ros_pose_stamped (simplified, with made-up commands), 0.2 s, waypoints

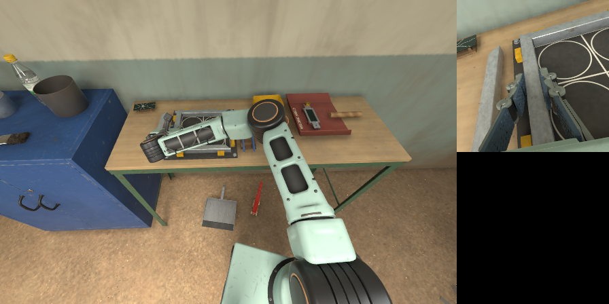R 510 538 857, 81 25 -53, 29 -96 0, 24. Base. Camera -7 155 1454, 59 16 -79, 26 -97 0
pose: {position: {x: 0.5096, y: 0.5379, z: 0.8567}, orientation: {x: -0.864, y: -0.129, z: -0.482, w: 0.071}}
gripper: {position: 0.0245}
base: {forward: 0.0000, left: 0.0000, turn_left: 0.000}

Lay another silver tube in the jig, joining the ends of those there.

pose: {position: {x: 0.5087, y: 0.5376, z: 0.8536}, orientation: {x: -0.863, y: -0.129, z: -0.482, w: 0.072}}
gripper: {position: 0.0149}
base: {forward: 0.0001, left: 0.0000, turn_left: 0.000}
